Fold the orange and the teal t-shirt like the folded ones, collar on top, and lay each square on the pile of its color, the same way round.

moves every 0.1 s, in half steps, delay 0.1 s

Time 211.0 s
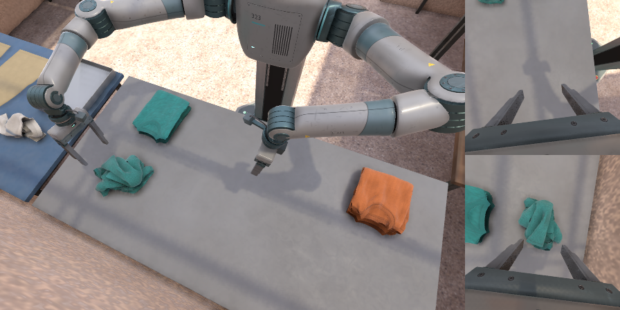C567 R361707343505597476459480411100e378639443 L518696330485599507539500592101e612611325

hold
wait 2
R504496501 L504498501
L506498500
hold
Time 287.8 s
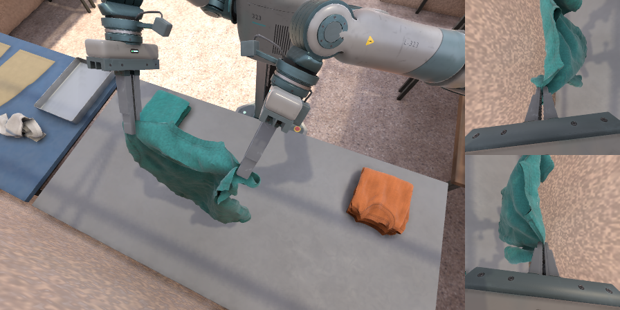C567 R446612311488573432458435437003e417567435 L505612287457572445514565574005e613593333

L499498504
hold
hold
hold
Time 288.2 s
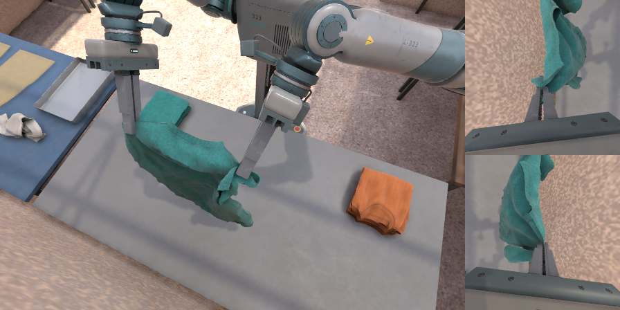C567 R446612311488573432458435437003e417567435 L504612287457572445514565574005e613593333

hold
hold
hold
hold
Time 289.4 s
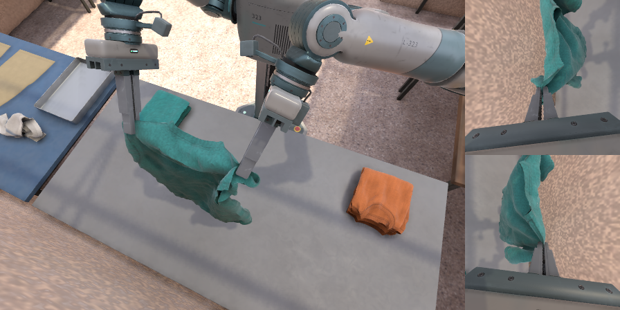C567 R445612311488573432458435437003e417567435 L504612287457572445514565574005e613593333

hold
hold
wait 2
R499498504503500499500 L504498501503500499500
R498498506505498497500 L506498502504502499500
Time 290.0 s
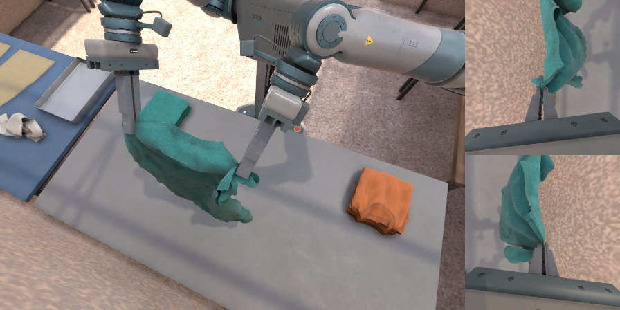C567 R445612311488573432458435437003e417567435 L504612287457572445514565575005e613593333

R496498505506498494500 L506496500509502499500
R494498506506498494500 L506498500509504499500
R494498506506498494500 L506498500509502499500
R494498506506498494500 L506498500509502499500
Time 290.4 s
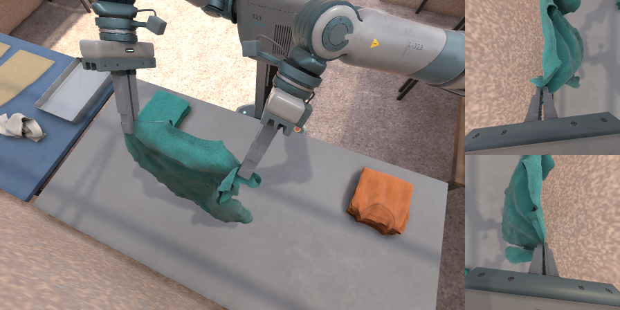C567 R445613312491575435456438434003e416568434 L505612287457575449516562577005e613593333

R494498506506498494500 L508498501509502499500
R494496504506498494500 L508498501508502501500
R496498505506498496500 L506498500506502500500
hold
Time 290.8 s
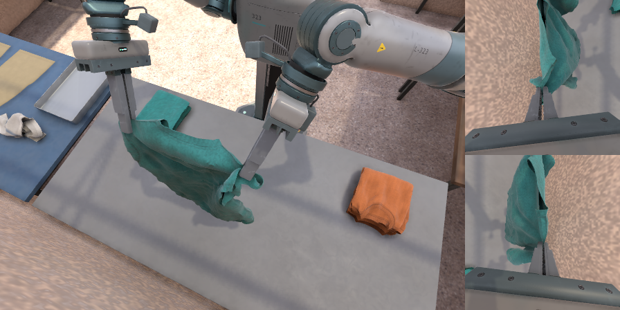C567 R444612312495578438455442432003e415570433 L506612287457577453517558580005e612594333

hold
hold
hold
L501498504
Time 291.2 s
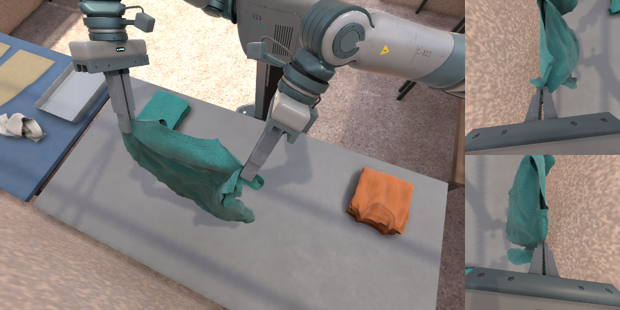C567 R443613313495579438455443431003e414570433 L507612287457577454517557580005e612594333

B500501500
B500510499
B499523499
B499534498
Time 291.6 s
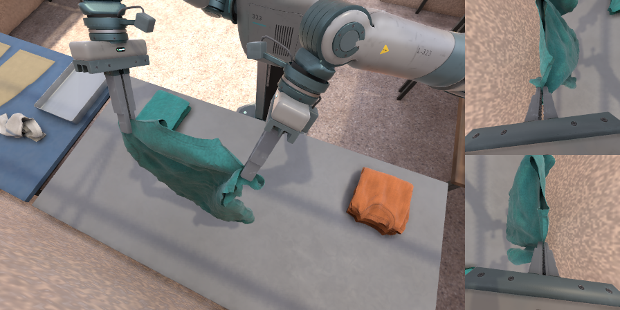C567 R445613312496578438455443431003e418570432 L508612286457578454518557580005e616594331

B499534499
B499523499
R497498503
hold
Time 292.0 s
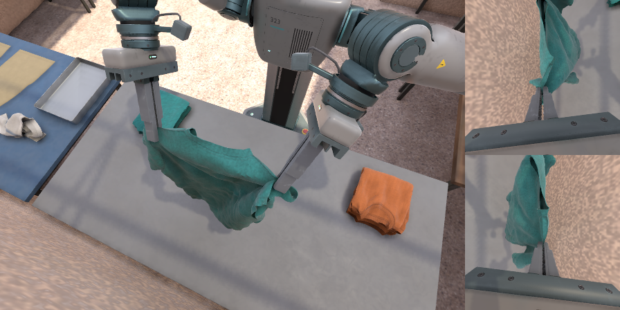C567 R460612307494579439456443431003e428570428 L523613280456577455517557580005e626594327

hold
hold
hold
hold
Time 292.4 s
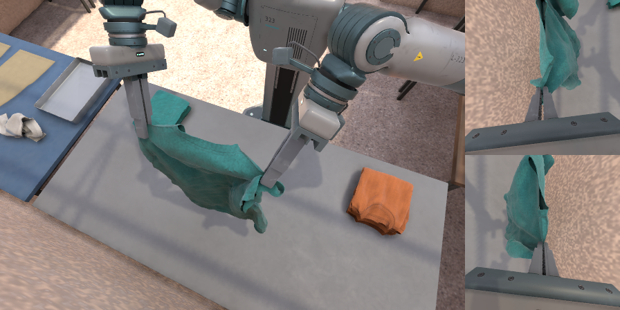C567 R454613309495578438454443431003e427570429 L517612283457578454518557580005e624594328

hold
hold
hold
hold
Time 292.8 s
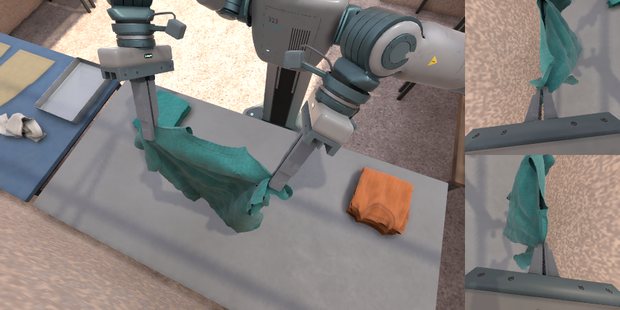C567 R456612308495579438455443431003e428570428 L519612282456577454517557580005e625594328

R499498504
hold
hold
hold
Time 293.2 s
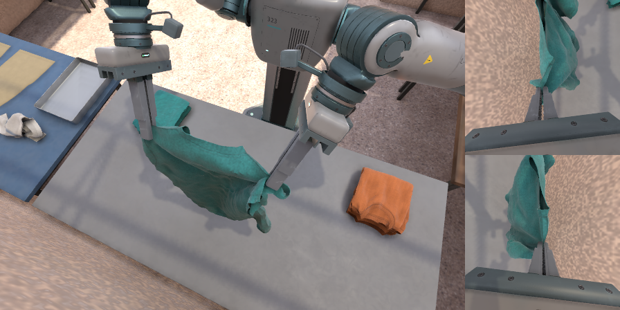C567 R456612308495579438455443431003e427570429 L519612282456577454518557580005e625594328

hold
hold
hold
hold
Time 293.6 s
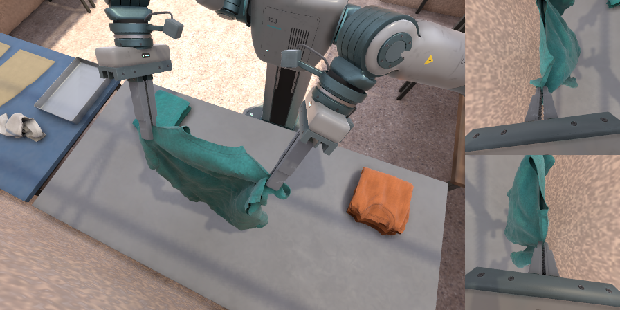C567 R456612308495579438455443431003e427570429 L519612282456577454518557580005e625594328

hold
hold
hold
hold
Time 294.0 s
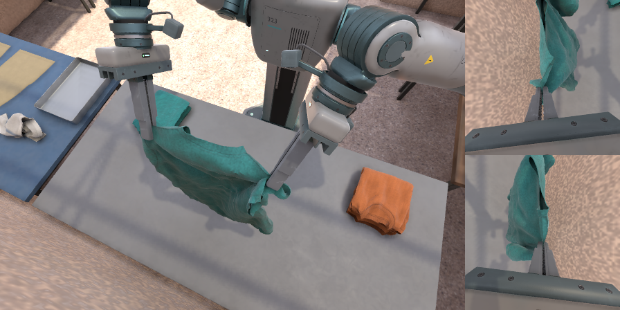C567 R456612308495579438455443431003e427570429 L519612282456577454518557580005e625594328

hold
hold
hold
hold
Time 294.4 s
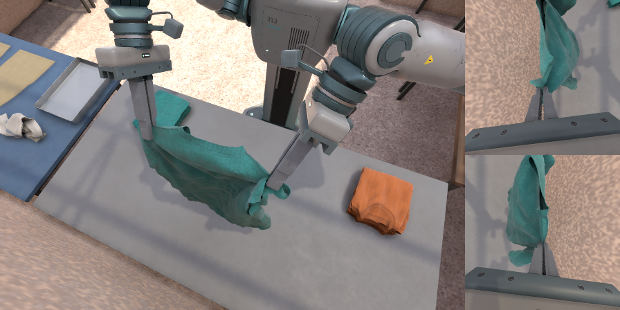C567 R456612308495579438455443431003e427570429 L519612282456577454518557580005e625594328

hold
hold
hold
hold
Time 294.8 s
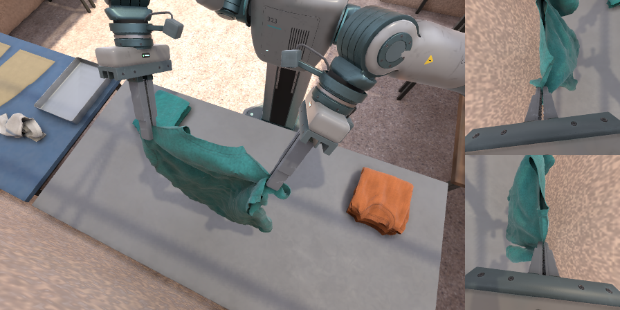C567 R456612308495579438455443431003e427570429 L519612282456577454518557580005e625594328

hold
hold
hold
hold
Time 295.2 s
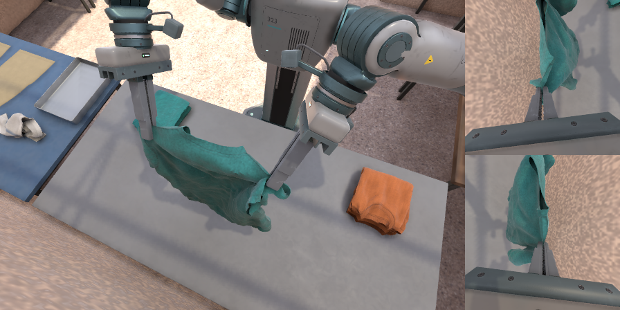C567 R456612308495579438455443431003e427570429 L519612282456577454518557580005e625594328

hold
hold
hold
hold
R484500461497500501500 L484500461497500501500
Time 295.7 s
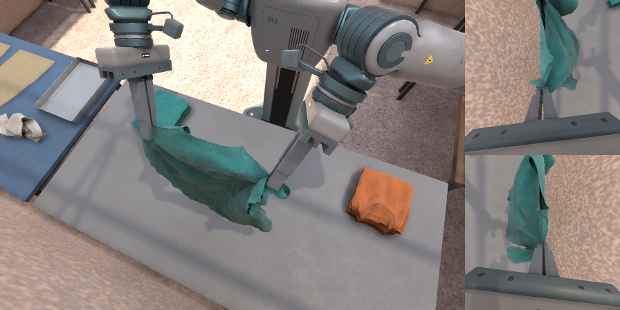C567 R456612308495579438455443431003e427570429 L519612282456577454518557580005e625594328

R466502419495502503500e516524434 L466502419495498503500
R451508387493502502500e521534410 L451508387495498503500
R448516377492502504500e525540407 L448516377493496502500
R451520387492502504500e523542413 L454520386492496504500
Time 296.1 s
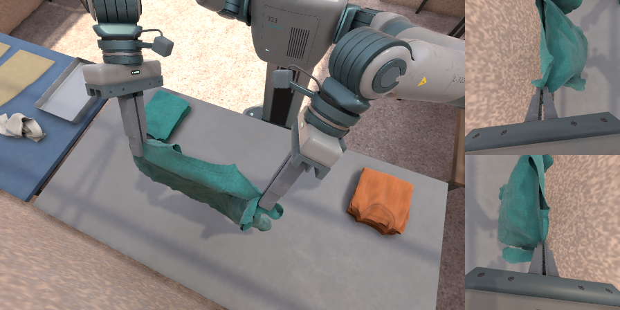C567 R450614293494577437455441433003e430574418 L512614267456576453516559579005e616596325

R457520401490502505500e520544420 L459520400490496505500
R463522416490502505500e519542430 L465524415490496505500
R467526428490502505500 L470528425490496505500
R472534438490502505500 L475534437491498503500
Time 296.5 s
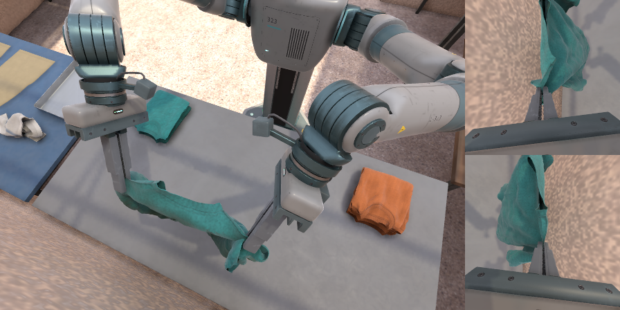C567 R443618278492574434456438436003e433580407 L506618252455573449514562577005e607600322

R477538448491502503500 L480536447491496503500
R485540463491502503500 L483540463492498504500
R491542478492502504500 L489540477492498504500
R496548492e492518491 L496550492
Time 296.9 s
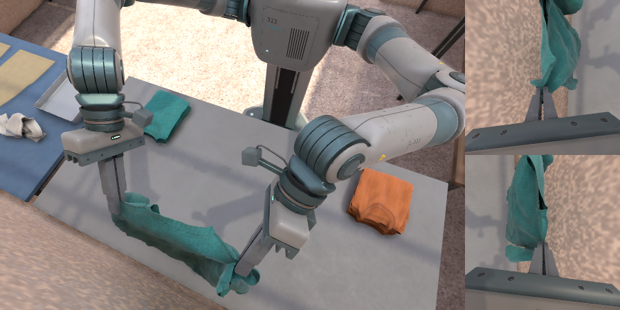C567 R440624271490571431456434439003e433584403 L503624245455571445512565575005e604605320

R499558502e489518494 L501558503495498503500
R503568509497500501500e485516499 L505568510e521532488
R506572515e483518501 L508572515e525532489
R510568527500500500500e482512509 L513566525502500501500
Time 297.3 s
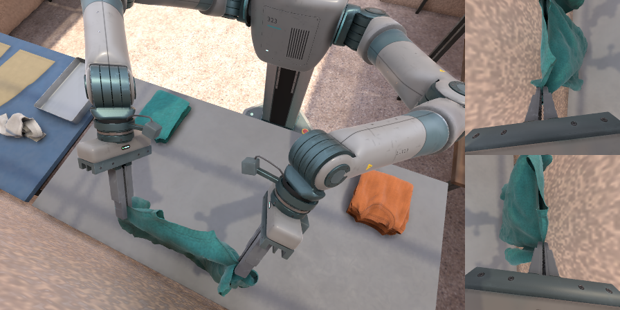C567 R440635271489570429456433440003e430586403 L503635245455569443510567573005e608609319

R516558539503500499500 L516558539
R525550557e469512523 L523550556504502499500
R531544571504498499500e463512530 L529544571505502497500
R532544580505498497500e463508536 L535542579
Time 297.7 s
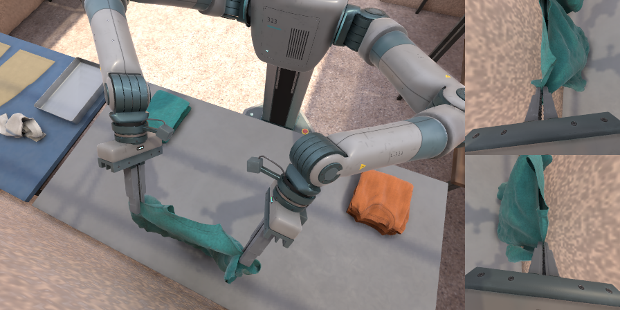C567 R443644278489571430456433440003e426587408 L506644252454570445511566574005e616613318

R534542583 L535544583505502497500
R534546583505498497500 L536546582505502497500
R534548581508498496500 L535550579508502496500
R535554579509498497500e469520523 L535552579509502497500
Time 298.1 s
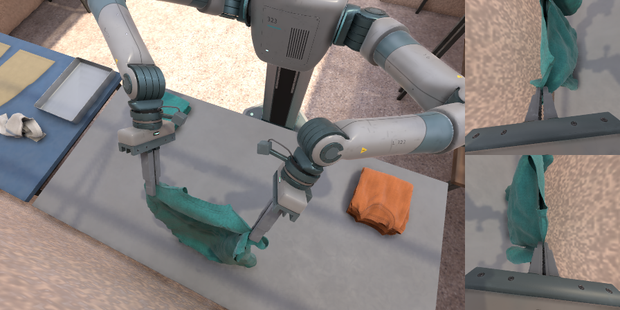C567 R448651291491572432456435438003e421586414 L511651265455572447512564576005e624615319

R535556579510498495500e466528520 L532556580510504495500
R534558581510498495500 L534558581510504495500
R534558581510496495500 L534558583510504495500e534512505
R535560583509496497500 L536560582510502495500
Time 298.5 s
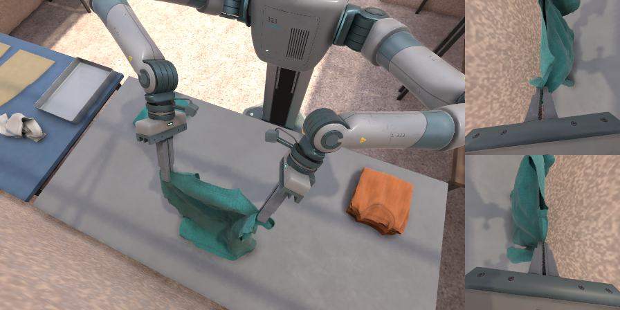C567 R454660303493576435455440434003e416589419 L516660277456575451515560579005e631617319

R535562583509498497500 L536560582510502495500
R536562582509498497500 L534562581510504495500
R534564581510498495500e485514512 L534564581510504495500
R535566579515496494500 L533566578512504496500
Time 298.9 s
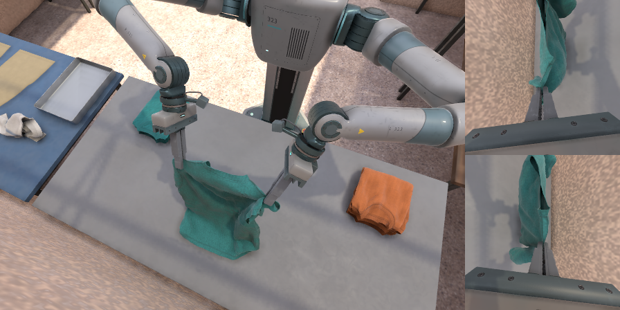C567 R459670316495579439455444431003e413591422 L522670289457579456517556581005e636620320

R534566581517494493500 L534566581517504493500
R534568581520494492500 L534570581520506492500
R532572580520494492500 L534572581520506492500e515524501
R532574580520494492500 L532574580520506492500e515522501
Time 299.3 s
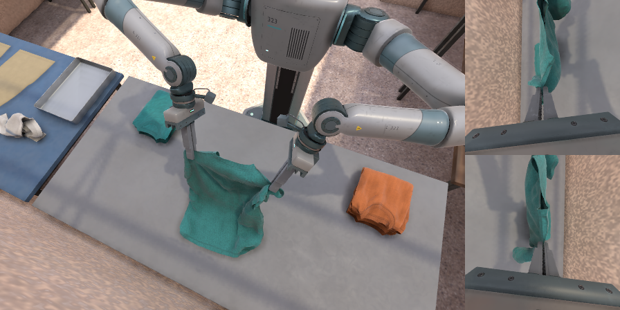C567 R464681328500584446455452425003e410594423 L527681302459584464521547585005e640624320

R535576579520494492500e481538494 L532574580520506492500
R535574579520496492500e475554492 L533574578520506492500
R534574577520496492500 L534572577520506492500
R530572573520494492500 L532572574520506492500
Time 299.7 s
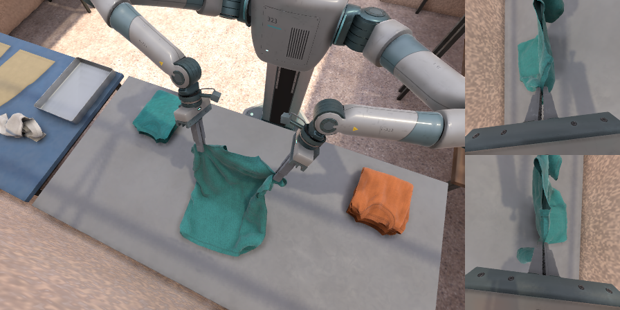C567 R469693340505589456455462419003e407601423 L532693314461588474526537589005e642628321

R531572571520494492500 L531572571520508492500
R530570569520494492500 L530570569520506492500
R530570569520496492500 L528570566518506491500
R527568566517496493500 L529570565517506493500
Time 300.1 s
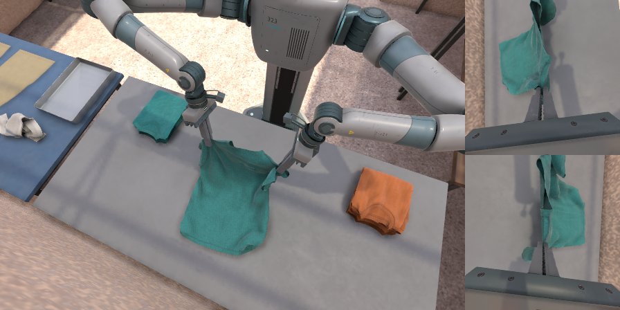C567 R474705350510593465456473414003e405607421 L537705324465592485530527591005e644634320

R527570566517496493500e493538483 L527570564517506493500
R525568563515496492500e492544485 L527568564517506493500
R526568561517496493500e483564488 L526566561517504493500
R525564559517496493500 L525564559515504492500
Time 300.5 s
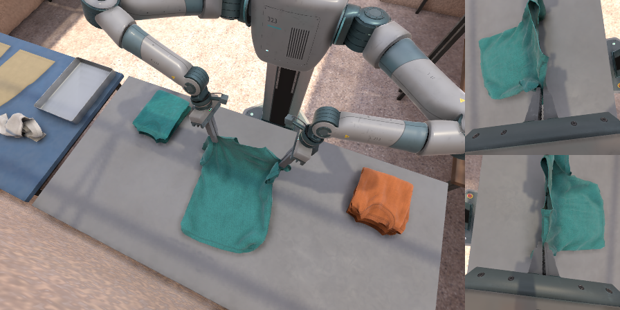C567 R478716360515595474457482411003e403614419 L541716334468594494534517592005e645640320

R523562556517496493500 L523562556515504492500
R523558552515494492500 L521558551515506492500
R522556549515494492500 L520556549515506492500
R520552547513496494500 L518552546513504494500
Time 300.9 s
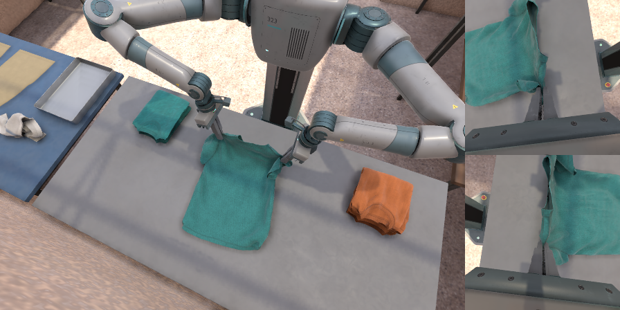C567 R481726368519597483459492409003e402623417 L544726342472596503537508593005e644646320

R517548544 L519548544509502497500e497528501
R516544539505498497500 L516544539507502498500
R517542537505498497500 L516542539
R516540535 L516540535505502497500
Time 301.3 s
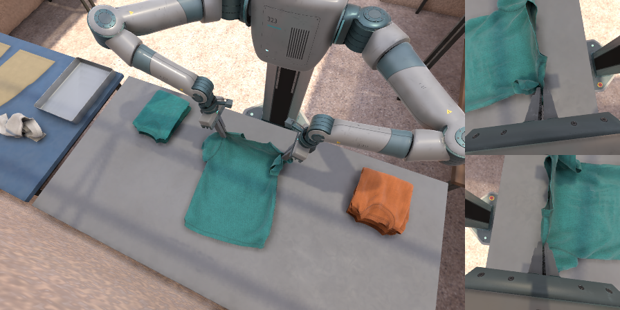C567 R484733375521597487460496408003e401629415 L547733348473596508538503592005e644650320

R515538532504500499500e496544494 L515538532
R513536532504500499500e491556503 L513534530505502497500
R512530527505498497500e492554506 L512530527
R508520520e497536503 L508520520
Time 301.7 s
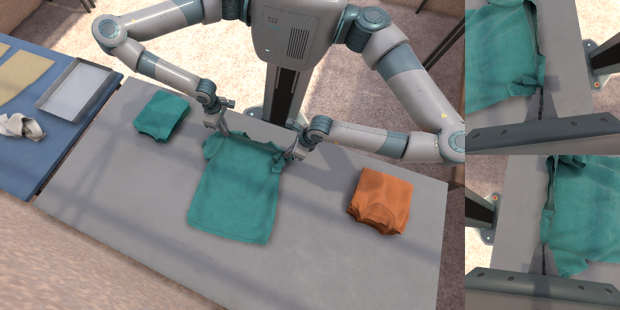C567 R486739379522597490461499408003e401637415 L549739353474596510539501592005e644655321

R504510512 L504510512
hold
hold
hold
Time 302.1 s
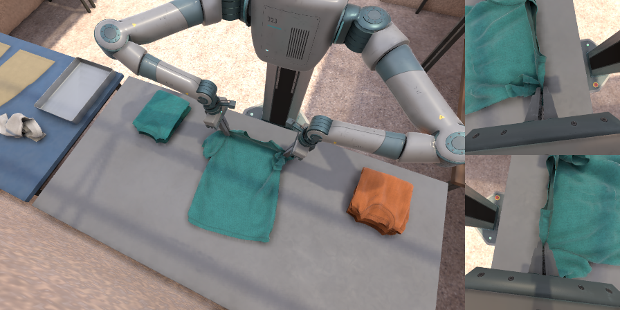C567 R487741381523597491461500408003e400639416 L549741354475596511539500592005e644656321

hold
hold
L499500502
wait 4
R501506504499502504500 L503504505498500499500
R502512507496502507500 L502510507496498499500
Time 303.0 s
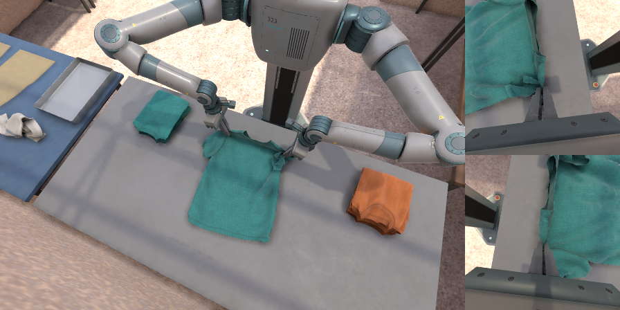C567 R487741381523597491461500408003e400639416 L549741354475596511539500592005e644656321

R503518509495502509500 L503514509492498497500
R503518509495502509500 L503514509492498497504
L504510508
L503506505496500499513
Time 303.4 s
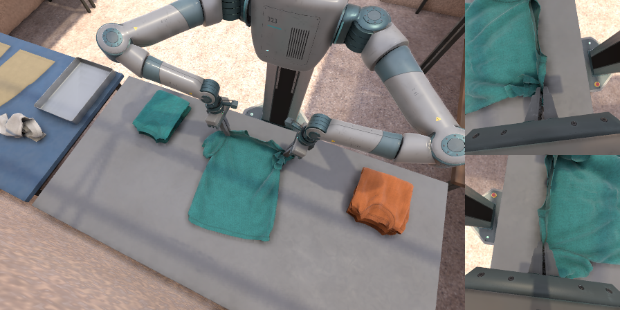C567 R487744382518598488460496408003e401642413 L550743355476597507538503592009e642658320

R503502503 L503502505
R501500503499500502500 L503500505
R501500503 L505500510503500497500
L508498515508502496497
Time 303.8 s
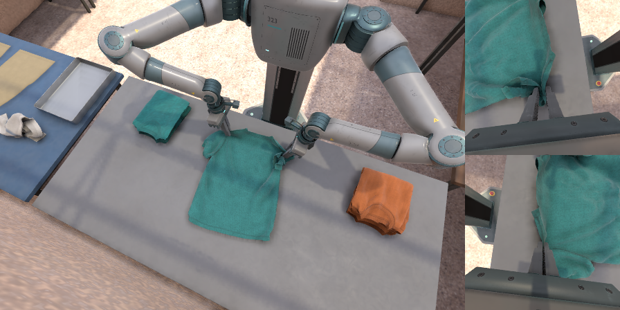C567 R487744382517598487460495408003e402643413 L550744356476597506538504592018e642659320

L510498520510502495509
L511496523512504496500
L511496523512504496500
L512494521510502495508
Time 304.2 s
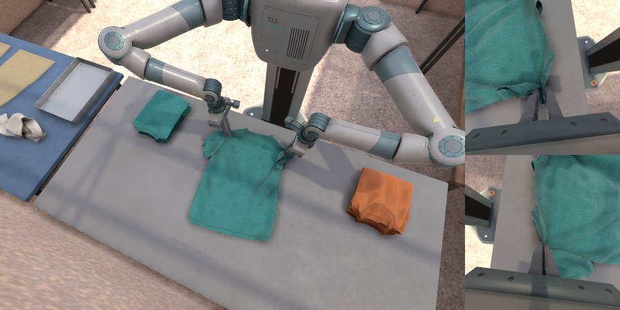C567 R487744382517598487460495408003e402643412 L551743359479597512540498592018e642658320

L516480509506502496500
L520464498501500496508
L523450487497500495500
L525444483496500494508e518450502
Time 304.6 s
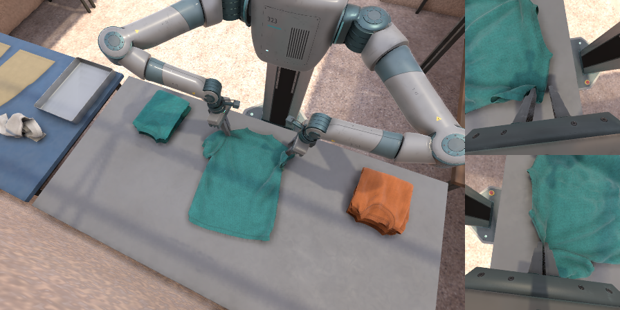C567 R487744382517598487460495408003e402643412 L554740360481597515540494591034e644655321

L525442481494500494500e518446502
L525442481496500494508
L525442481495500496500
L523444482495500496500
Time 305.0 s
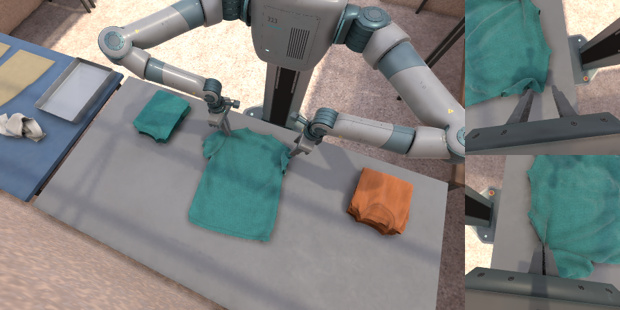C567 R487744382517598487460495408003e402643412 L558731356484598512540495592050e648646321

L517458487
hold
hold
hold
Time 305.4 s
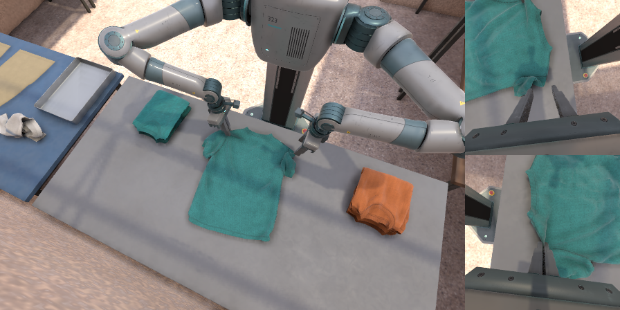C567 R487744382517598487460495408003e402643412 L560725354485598510540497592050e650643322

hold
hold
hold
hold
R499500502
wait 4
R501500503500500500507 L503496497500500500504
R501498503500500500515 L506494494502500501508
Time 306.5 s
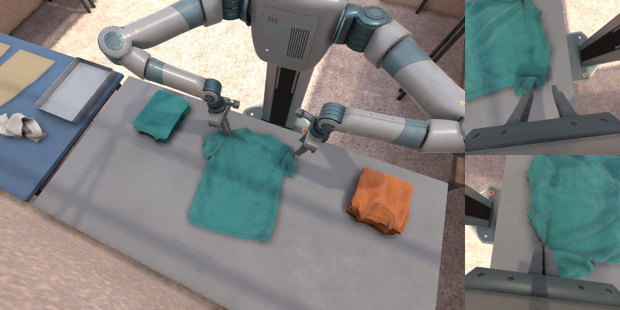C567 R487744382517598487460495408003e402643413 L560725354485598510540497592054e650643323

L509492491
R501496504 L512490489501500503504
R503496509503500497500 L512490489501500503500
R505496516508498496500 L513490487503500505504
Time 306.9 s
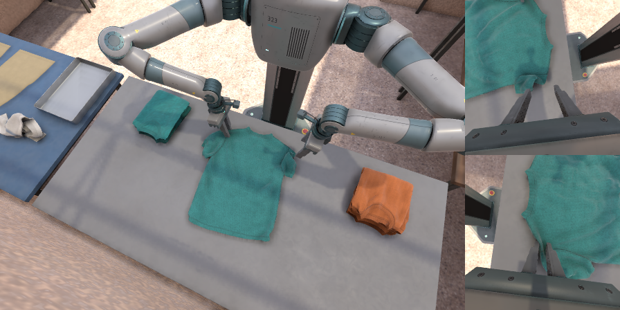C567 R487744382517598488460495408018e402643413 L562724352484598511540496592062e654642324

R506496519510498495500 L512490489
R508496522513496494500 L512490489503500503504
R508496522513496494500 L512492489
R505494523513498494511 L511492487503500503504
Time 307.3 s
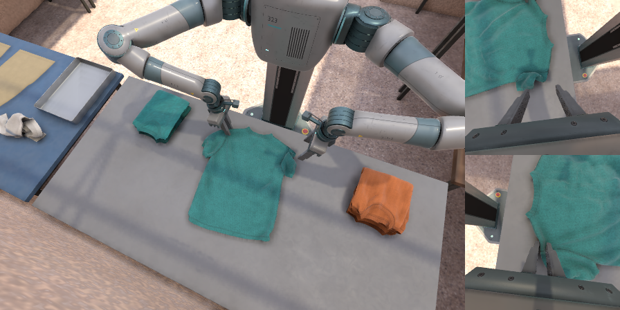C567 R488744385520598494462502408018e402641413 L564723350482598513540495591070e658642327

R490480518508498494500 L510492489
R473464512504500495513 L512490489503500503504
R460452508 L512490489
R453446508499500496511 L512490489501500503504
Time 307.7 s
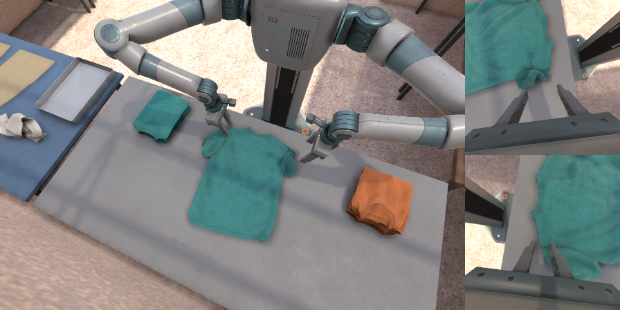C567 R485739387523597497462506408038e399637419 L566722348481597514540494591078e662642329

R451444507497500495500 L512490489501500503500
R451444507497500495510 L512490489503500503504
R452444505497500495500 L512490489503500503500
R452444505499498496511 L511492487503500503504
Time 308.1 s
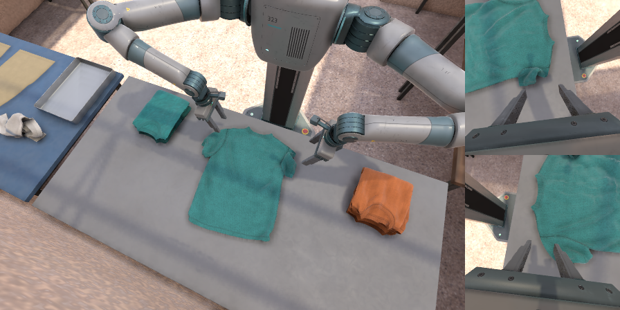C567 R477731388526597496462506408059e394632432 L568720346479597516540494591086e665642331

R452444505499498496500 L511492487
R454446506499500496500 L510492489501500503500
R467460504 L509492492501500503500
hold
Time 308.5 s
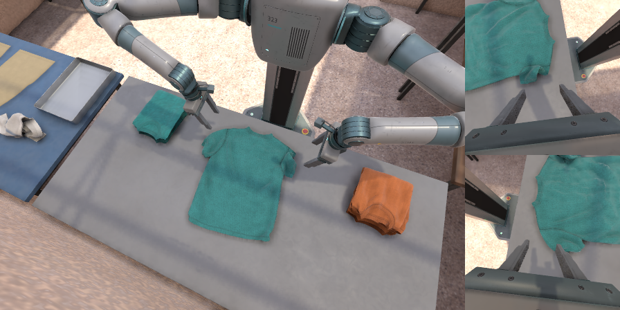C567 R470723388528596496463507407070e391628444 L569719344478596517540493591090e668642333

R493490502
hold
hold
hold
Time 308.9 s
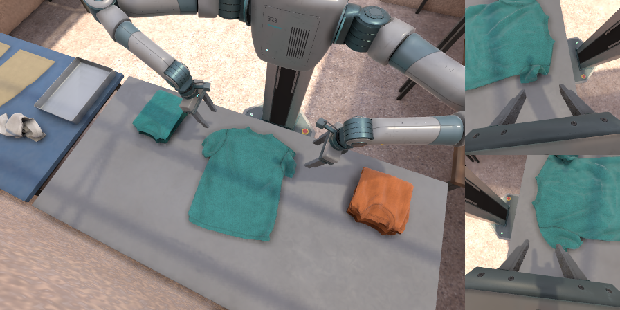C567 R469722388528596496463507408070e391628445 L569719343477596517541493591090e669642334

B501500500
B508496505
B521491513
B534486521
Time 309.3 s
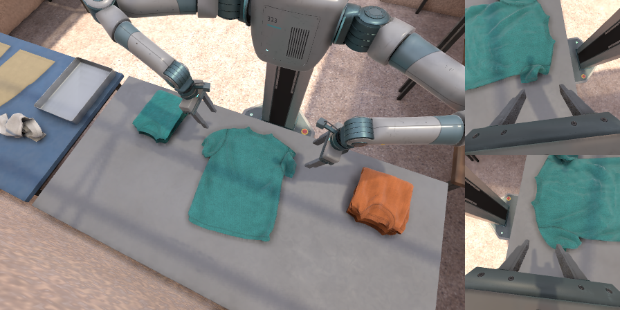C567 R468721385528596496464506407070e388628439 L569718342477596516539494592090e668642333

B539484523
B535485521
B524490514
hold
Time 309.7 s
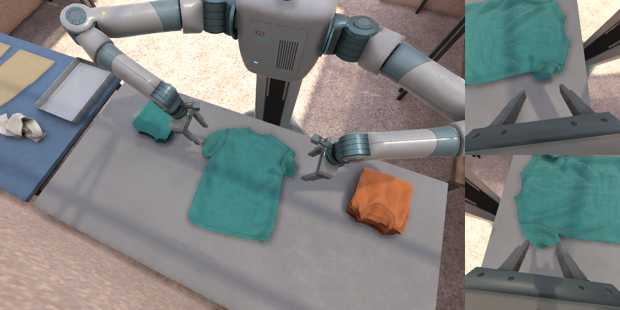C567 R460722366529596499470508405070e378628418 L563720329477596516533492594090e664642328

hold
R508494509497500501500
hold
hold
